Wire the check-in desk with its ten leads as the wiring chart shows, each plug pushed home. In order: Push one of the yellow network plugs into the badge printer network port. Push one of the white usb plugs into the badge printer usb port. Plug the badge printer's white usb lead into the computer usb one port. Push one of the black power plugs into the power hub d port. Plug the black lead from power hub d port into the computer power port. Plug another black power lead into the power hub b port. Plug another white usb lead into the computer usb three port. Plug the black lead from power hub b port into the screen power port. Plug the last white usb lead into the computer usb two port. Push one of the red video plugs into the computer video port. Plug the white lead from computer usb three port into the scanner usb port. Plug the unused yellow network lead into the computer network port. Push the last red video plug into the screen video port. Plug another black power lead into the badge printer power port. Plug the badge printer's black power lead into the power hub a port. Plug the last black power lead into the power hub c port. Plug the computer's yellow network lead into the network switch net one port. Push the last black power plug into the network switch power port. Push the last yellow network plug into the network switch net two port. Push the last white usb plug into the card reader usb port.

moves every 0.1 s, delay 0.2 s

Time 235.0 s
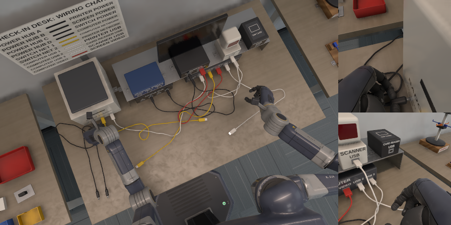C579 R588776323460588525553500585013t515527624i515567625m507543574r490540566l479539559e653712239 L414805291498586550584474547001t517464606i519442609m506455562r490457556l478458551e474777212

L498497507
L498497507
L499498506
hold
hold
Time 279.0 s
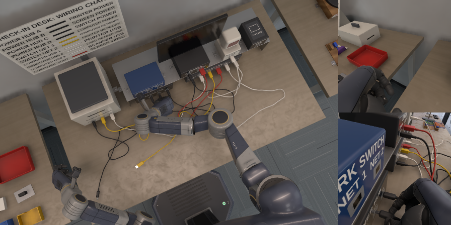C579 R491801324483588544593500536000t517536624i517558626m507545563r490543555l478542550e548742285 L398780245510588546598501478013t517473607i517433608m506457574r490459566l479461560e473784187

Rt504524490i502473486
Rt505527488i500470483
Rt507530486i504468482
Rt508532484i506467482
Ri506468482
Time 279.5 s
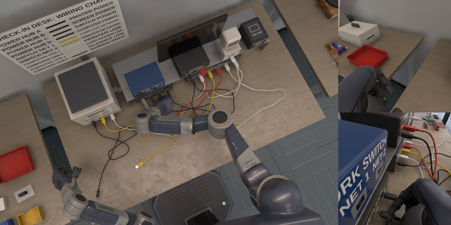C579 R491801324483588544593500536000t515536624i517557625m507545563r490543555l478542550e548742285 L398780245510588546598501478013t517473607i517433608m506457574r490459566l479461560e473784187

R501500502
R500500503
R499500505
R499500506
hold
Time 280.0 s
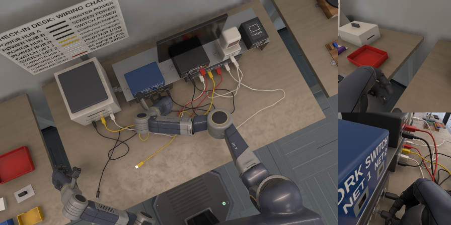C579 R490801324483588544593500536000t516537624i516557625m507545563r490543555l478542550e548742285 L398780245510588546598501478013t517473607i517433608m506457574r490459566l479461560e473784187

hold
R499501506
R499501507
R499501508t510532484
R499501508
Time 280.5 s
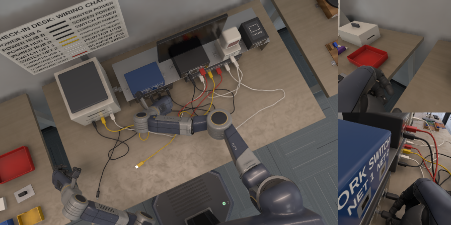C579 R490801325484589543593500536000t514537624i516557625m507545563r490543555l478542550e547742285 L398780245510588546598501478013t517473607i517433608m506457574r490459566l479461560e473784187

hold
Rt505532484
R499500507
hold
hold
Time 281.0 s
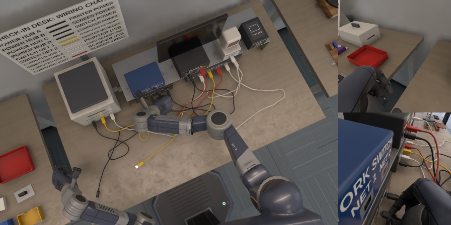C579 R490801326484589543593500536000t513537624i516557625m507545563r490543555l478542550e547741285 L398780245510588546598501478013t517473607i517433608m506457574r490459566l479461560e473784187

hold
R498500503
R497500504
R496500506
R496500507t509531484
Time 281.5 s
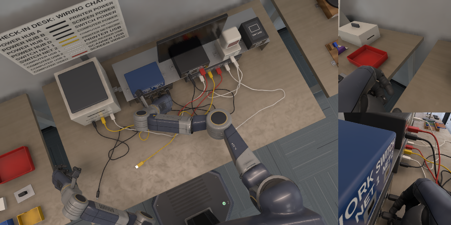C579 R490801326484589544593499536000t511538623i516557625m507545563r490543555l478542550e547741285 L398780245510588546598501478013t517473607i517433608m506457574r490459566l479461560e473784187

hold
hold
R500500501
R503499497t508523490i505474488
Rt502508497i501491497
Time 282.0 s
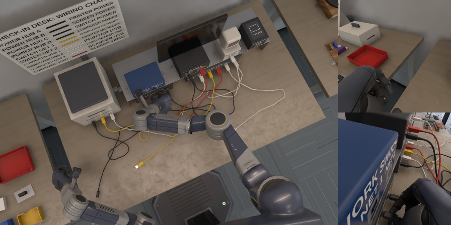C579 R490801327484589543593499536000t511538623i516558625m507545563r490543555l478542550e546741285 L398780245510588546598501478013t517473607i517433608m506457574r490459566l479461560e473784187

R502499498t498500500i499501500
Rt499499500i500503500
Rt499498500i500503500
hold
Rt499499499
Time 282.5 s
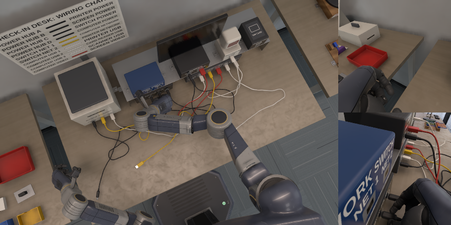C579 R490801326483588544593500536002t511535624i516560626m507545563r490543555l478542550e548742285 L398780245510588546598501478013t517473607i517433608m506457574r490459566l479461560e473784187

Rt500499500m500500501r500499501l500500501
Rt502499500m500499505r500498504l500498504
R502494497t503498501r500499504l500499503
R505488492t503494501i499504500r500497504l501498505e505495505
R512483476500497500500t502494501i499505500m499498504r500499505l501500503e516497509
R517480460500492500500m499498504l500500503e524502509
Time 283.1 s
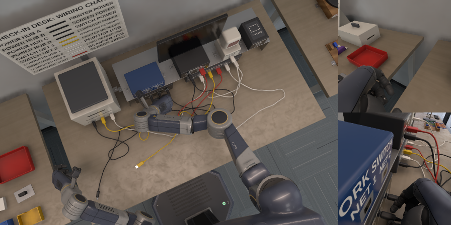C579 R491799325483588544593500536005t513533624i516562626m507544567r490541559l478541554e549741286 L398780245510588546598501478013t517473607i517433608m506457574r490459566l479461560e473784187

R513484455500483500500t501498500m500499504r500501503l500500502e526504508
R505491456500474500500m500500502r500500502e523501507
R498497460500469500500m500501502r500500502l501500501e520498507
R493499465500467500500r500500502l501500501e517495507
R492500468500467500500e515492507
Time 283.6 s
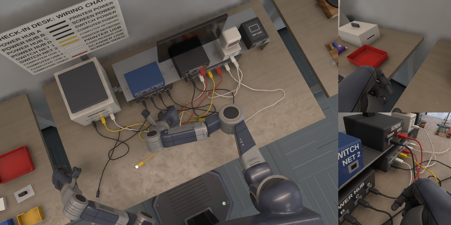C579 R495792304470588536577500564012t515527624i515567626m507542572r490540564l478540558e562741291 L398780245510588546598501478013t517473607i517433608m506457574r490459566l479461560e473784187

R491500470500467500500m500501501l500499501e515489508
R490500471500467500500m500501501e515487508
R490500472500466500500e515484508
R490500472500466500500e515483508
R490500471499467500500e513482507
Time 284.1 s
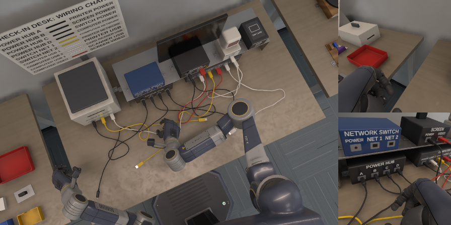C579 R489792286454588512523499597013t515527624i515567626m506543574r490540566l478539559e570735295 L398780245510588546598501478013t517473607i517433608m506457574r490459566l479461560e473784187

R489501469499467500500e510482506
R487502468500467500500e506484505
R485505465500468500500e498487503
R485508464500471500500e490491501
R487509470500480500500e487499499
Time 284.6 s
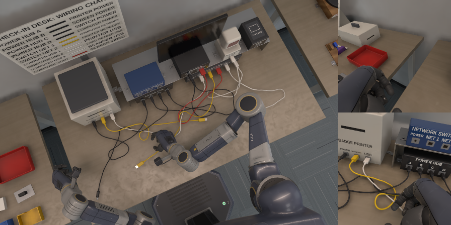C579 R482793267457589482461499592013t515527624i515567626m506543574r490540566l478539559e573726298 L398780245510588546598501478013t517473607i517433608m506457574r490459566l479461560e473784187

R491507478499490501500e489504498
R496504489499496501500
R500501497
hold
hold
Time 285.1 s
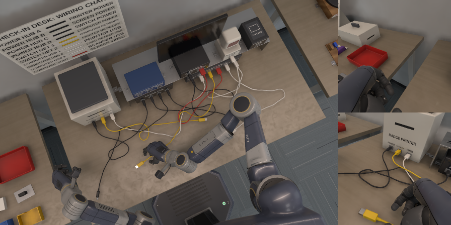C579 R477797255463588471438500578013t515527624i515567626m506543574r490540566l478539559e568726297 L398780245510588546598501478013t517473607i517433608m506457574r490459566l479461560e473784187

hold
hold
R500500500
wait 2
R495501495500501500500
R489503490
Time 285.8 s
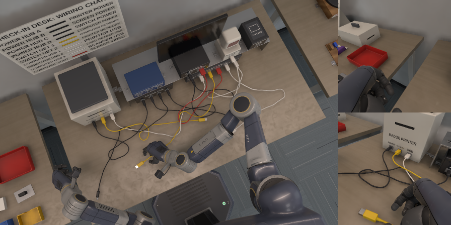C579 R477797255463588471438500578013t515527624i515567626m506543574r490540566l478539559e568726297 L398780245510588546598501478013t517473607i517433608m506457574r490459566l479461560e473784187

R486506488500501500500
R487508489500502500500e480510492
R491512492e485510493
R496516495e493512494
R499513498
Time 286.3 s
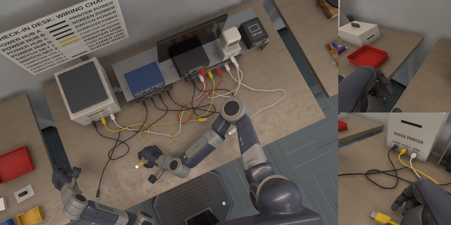C579 R471802250463588472440500580013t515527624i515567626m506543574r490540566l478539559e559732294 L398780245510588546598501478013t517473607i517433608m506457574r490459566l479461560e473784187

R501508499
hold
hold
R501502500t500503500i500494499
Rt500504500
Ri501494500
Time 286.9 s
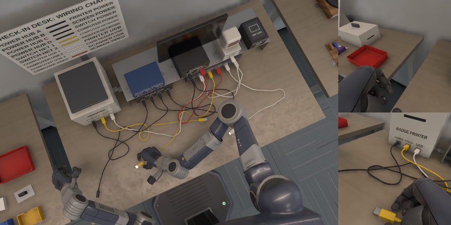C579 R470805250462588472440500580013t515527624i515567626m506543574r490540566l478539559e559735293 L398780245510588546598501478013t517473607i517433608m506457574r490459566l479461560e473784187

Rt499504500i500496500
Rt499504500i500496500
Rt499505500i500495500
Rt499506499i500496500
Rt499504499i500499500
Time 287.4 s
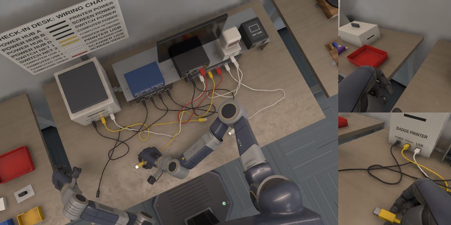C579 R470805249462588471440500580007t516530625i516559625m506543574r490540566l478539559e559735293 L398780245510588546598501478013t517473607i517433608m506457574r490459566l479461560e473784187

Rt500514495i502488495m500500499r500500499l501500499
Rt502527490i505476489m500500497r500500497l501500497
Rt503535484i507468482
Rm500500497r500500497l501500497
Rm500500497r500500497
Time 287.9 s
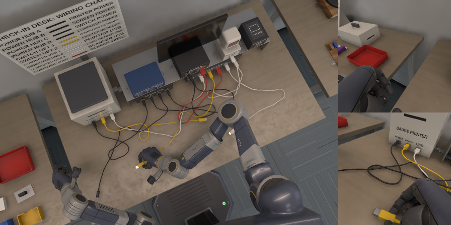C579 R470805249462588471440500580003t516532624i516556625m507544572r490540564l479539557e559735293 L398780245510588546598501478013t517473607i517433608m506457574r490459566l479461560e473784187

Rm500500497l500500498
Rm500500497r500500497l500500498
R501500500
R501494500m500500497r500501497l500501498
R501486502
R504471510t502527489i505475487m500500497r500501498l500501498e507477509
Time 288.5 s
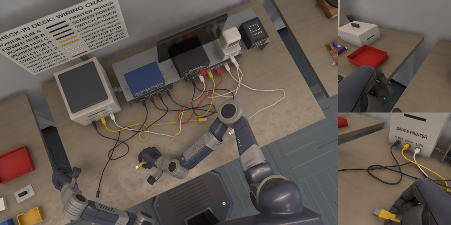C579 R470805249463588472440500580002t516533624i516556625m507544567r490540559l479540553e559734293 L398780245510588546598501478013t517473607i517433608m506457574r490459566l479461560e473784187

R508461519t501518494i503482493m500500497r500501498l500501498e515466513
R513466531t501517494i503483493e527463514
R517476541500501500500t501516495i503485494m500501498r499501499l500501499e534466511
R517481543500507500500r499501499
R516484539500514500500r500502499
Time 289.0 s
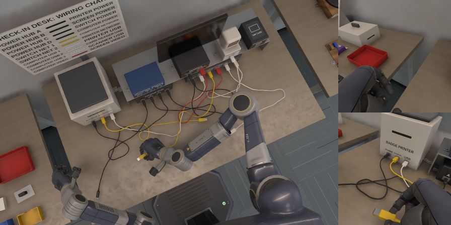C579 R475789263462588472441500581003t516533624i516557625m507544563r490542556l478541551e570718299 L398780245510588546598501478013t517473607i517433608m506457574r490459566l479461560e473784187

R514487530500522500500t501516495e511499501
R512490523500530500500t501518494i502483493r500501500e493506499
R509492518501533500500t502521492i503480491e482513498
R508492516501534500500t502525491i504477489m500500501e476516496
R507493515500534500500t503528489i505474487e471514494
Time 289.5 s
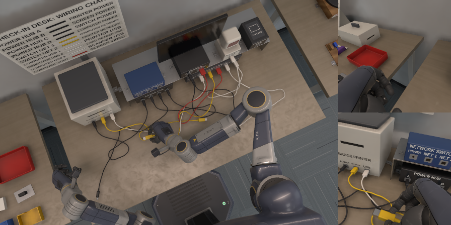C579 R482782281454588492482500598003t516533624i516557625m507545562r490543556l478542550e573718299 L398780245510588546598501478013t517473607i517433608m506457574r490459566l479461560e473784187

R507493514500534500500t503531487i506471485e470512493
R506493514501535500500t504534484i507468482e468513491
R506493514501535500500e469511490
R506493515500534500500e472511489
R505493516500534500500e475510489
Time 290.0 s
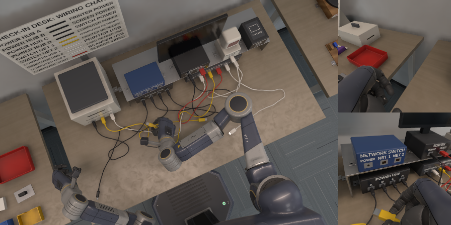C579 R485778291458588522546500589002t516533624i516557625m507545563r490543556l478542550e558725296 L398780245510588546598501478013t517473607i517433608m506457574r490459566l479461560e473784187

R505493518500534500500t503530487i506471485e475500490
R503494523500532499500t502522492i504478490m500500499r500500499e476485493
R499495531501527500500e481483495
R495497536501520500500t503525490i505475488e484491494
R494500529500510500500t504529488i505472486e491495496
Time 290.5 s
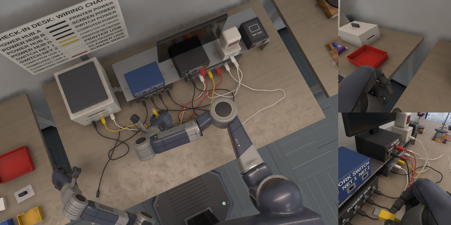C579 R487775304478588542589500547003t516533624i517557625m507545562r490543555l478542550e546722291 L398781245510588546598501478013t517473607i517433608m506457574r490459566l479461560e473784187

R495501518t504532485i506469483e496498498
R498500508t504530486i506471484
Rt503522492i504478490
Rt502515495i503485494
hold
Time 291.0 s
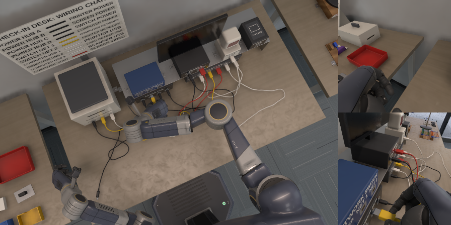C579 R485775313482588544592499538003t516533624i516557625m507545562r490543555l478542550e543721290 L398780245510588546598501478013t517473607i517433608m506457574r490459566l479461560e473784187

hold
hold
hold
R502500499
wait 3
R498500503500502499500
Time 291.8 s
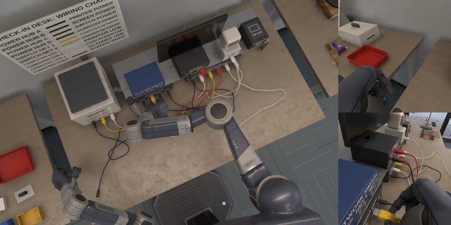C579 R485775313482588544592499539003t516533624i517557625m507545562r490543555l478542550e543721290 L398780245510588546598501478013t517473607i517433608m506457574r490459566l479461560e473784187

R496500507501503498500
R496499509501502498500
R497499508501501499500
R498499507500501500500
R499499505t503515495m500500501r500500501
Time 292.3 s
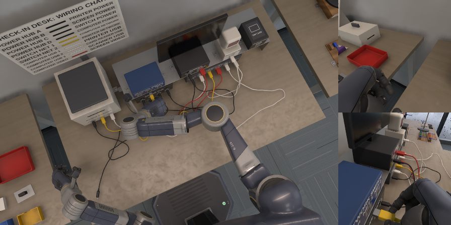C579 R483775317486588545593497535003t516533624i517557625m507545562r490543555l478542550e540721288 L398780245510588546598501478013t517473607i517433608m506457574r490459566l479461560e473784187

R499499506
R498499507
R498498505501500500500
Rt504519494i502481492
Rt504522492i503477490
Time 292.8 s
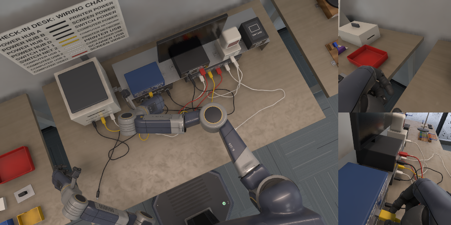C579 R482775320487588545594496535003t516533624i517557625m507545563r490543556l478542550e538721287 L398780245510588546598501478013t517473607i517433608m506457574r490459566l479461560e473784187

R501500501t505526490i505475488
Rt505530487i506471485
R501500503t506533485i507468482
R500500504i507468482
R500499505
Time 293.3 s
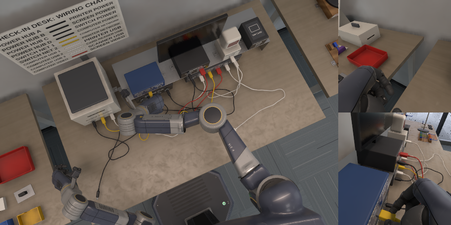C579 R482775320487588545594496535002t516533624i516557625m507545563r490543556l478542550e538721287 L398780245510588546598501478013t517473607i517433608m506457574r490459566l479461560e473784187

R500499506
R500500506
hold
R500500505
hold
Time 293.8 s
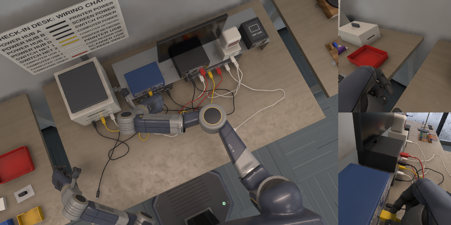C579 R482775321487588545594496535002t515534624i516557625m507545563r490543556l478542550e538721287 L398780245510588546598501478013t517473607i517433608m506457574r490459566l479461560e473784187

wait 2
R499499506
R499499507
R499500508
hold
R499500507t505533484i507468482
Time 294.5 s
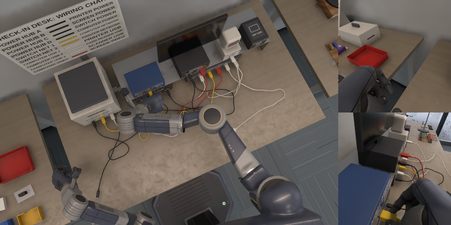C579 R481775321487589545594496535002t514534624i516557625m507545563r490543556l478542550e537721286 L398780245510588546598501478013t517473607i517433608m506457574r490459566l479461560e473784187

hold
hold
hold
R499499505 L506504495500505500500i500501500
L511508491500512500500t500497499i500503499m500500499l500499499
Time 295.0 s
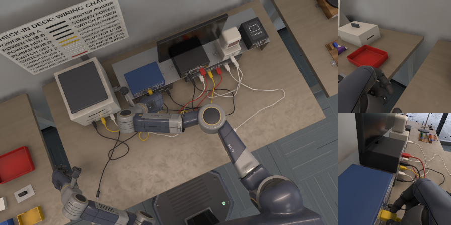C579 R481775322487588545594496535002t513535624i516558625m507545563r490543556l478542550e537721286 L398780245510588546598501478013t517473607i517433608m506457574r490459566l479461560e473784187

R499499506 L511510491500522500500t500500499i500501500m500499500l500499500
R499499505 L510510492500531500500t500499500
R500499501 L509508493500536500500m500500501
R502500497t505524490i505474488 L508507494500537500500
R502500496t501509498i501491497 L508506494500537500500
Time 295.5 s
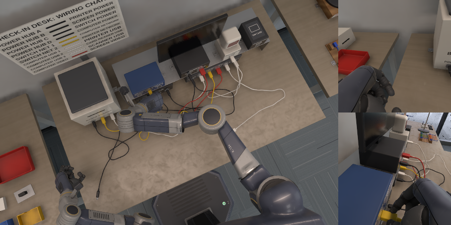C579 R481775322487588545594496535002t513535623i516558625m507545563r490543556l478542550e537721286 L404785240529588537578500437011t517472606i517434608m506456574r490459566l478460559e470783186

R502498497t499500500i500501500 L508506493500536500500
R502494496t499498500i500502500e500494501 L508505494500536500500
R504490493500499500500t499497499i500503499 L509505495500536500500
R508486484500495500500i500502499 L508504495500533500500e473488500
R513485476499491501500t500498500m500500502r500499501l500499501 L507503496500529500500e473488487
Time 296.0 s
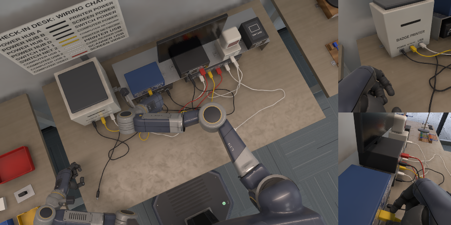C579 R482773320486588545593496536006t513532624i516561625m507545563r490543556l478542550e538719287 L409789236546588509519500402011t517471606i517434608m506457574r490459566l478460559e454778189

R517485474499488501500t501493501i499508501m500501504r500500503l501497503 L506503497500528501500e470485476
R519488474499482501500t501485501i499515501m500500505r500499504l500499504 L507504496500530501500e467480474
R521490475499477501500t502480500i500520500m499498507l500499503 L508505495500532500500e465476478
R526491477499476501500t501485500r500497504l501500505 L509506495500534500500e464471483
R529492479499476501500m500499505r500498504 L509506494500535500500e465467490
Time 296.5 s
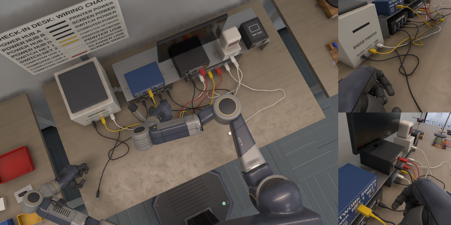C579 R490766306472588538579498561028t514517624i515577626m507544569r490542560l478540554e553716295 L412792233543589482460500408011t517471606i517434608m506457574r490459566l478460559e437768179

R527494482499481501500i500502500m500500503l501500504 L509506494500535500500e468465498
R521497486499489500500r500500502l500500502 L510506494500536500500e471465505
R511498493500495500500r500500502 L511507493500536500500e476468511
L511508492500536500500e481470514
L512508492500536500500e485475516
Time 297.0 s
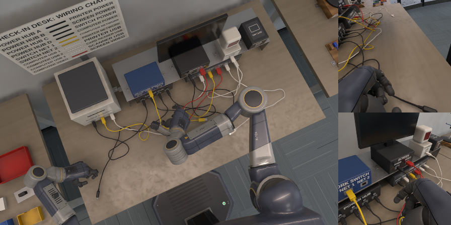C579 R501763298461588528558500582040t515509624i515584625m506543574r490540565l479539559e570713300 L416796229521588458411500455011t517471606i517434608m506457574r490459566l478460559e421750178

Rr500500501 L513508491500533500500e490481514
L513508491500523500500e494488508
L511507492500513500500e497493502
L506504494e498496501
L502500498500501500500
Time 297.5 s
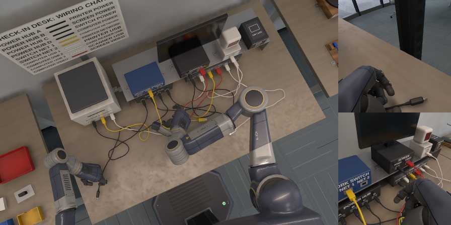C579 R501763298461588528558500582040t515509624i515584625m506543574r490540566l479539559e570713299 L421801224498588453400500505011t517471606i517434608m506457574r490459566l478460559e416741182

L501499500
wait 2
Rt500497501i499504501
Rt500491501i499511501
Rt500484500i500517499
Rt501483498i501516497
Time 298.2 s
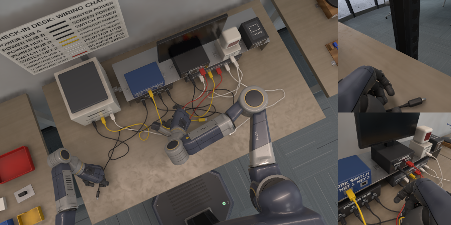C579 R501763298461588528558500582043t515507625i515587626m506543574r490540566l479539559e570713300 L421801224498588453400500506011t517471606i517434608m506457574r490459566l478460559e415740182

hold
hold
hold
hold
hold
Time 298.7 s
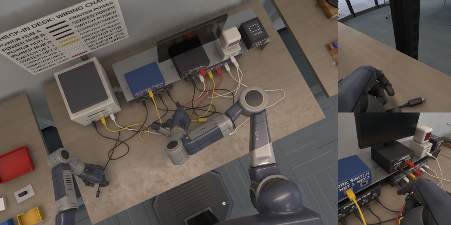C579 R501763298461588528558500582071t516488623i515606623m506543574r490540566l479539559e570713300 L421801224498588453400500506011t517471606i517434608m506457574r490459566l478460559e415740182

hold
R502500499499499499500
R502501499498499499500
R503501499497498498500e504505500
R504503499496497497500e507511500
R505504499495496496500e509513500
R506504499494495496500e510515499
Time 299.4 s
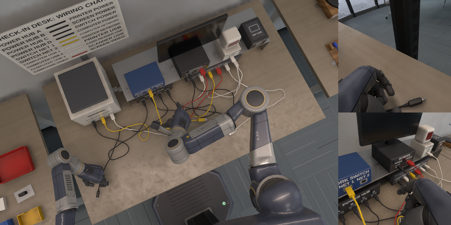C579 R502764297464590522555502583071t516488623i515606623m506543574r490540566l479539559e572715300 L421801224498588453400500506011t517471606i517434608m506457574r490459566l478460559e415740182

R507505499492494495500e513517499
R509505499491493495500e514520497
R510505499490492495500e516522496
R511505500490491495500e517524495
R512504501489490496500e518526493
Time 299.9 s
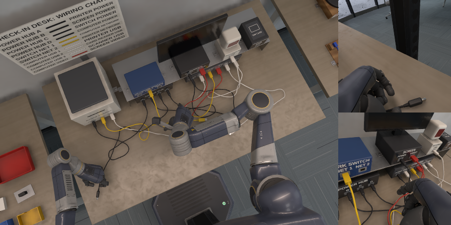C579 R505767296471596503545510589071t516488623i515606623m506543574r490540566l479539559e579725298 L421801224498588453400500506011t517471606i517434608m506457574r490459566l478460559e415740182

R513503501488489497500e519527491
R515503502488488498500e519528488
R517503503489487499500e519530485
R519502505489486501500e519531482
R521502506489485502500e518531480
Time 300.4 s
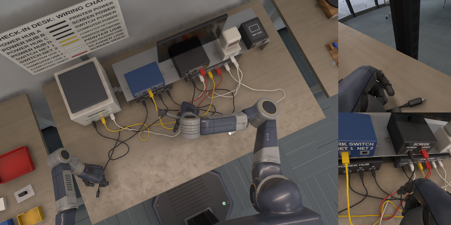C579 R513769296479595476526529592071t516488623i515606623m506543574r490540566l479539559e590741293 L421801224498588453400500506011t517471606i517434608m506457574r490459566l478460559e415740182

R524502507491485503500e517530477
R526502507492485505500e515530475
R529502507493485507500e513530472
R531503507495485508500e511528471
R533505507497485509500e508526470
